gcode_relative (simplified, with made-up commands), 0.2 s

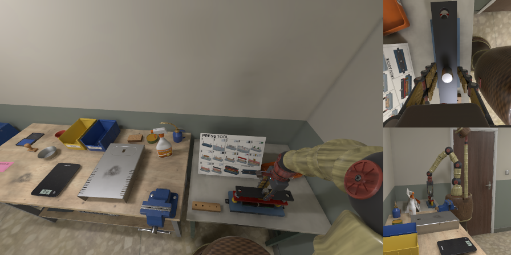R 372 -171 1021, 0 0 -100, -100 5 0, 49. Base. Camera 59 193 1752, 73 3 -68, 5 -100 0

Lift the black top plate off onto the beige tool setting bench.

G91 G1 X3.1 Y4.6 Z-0.1 A0.0 B0.0 C0.0 S36.6
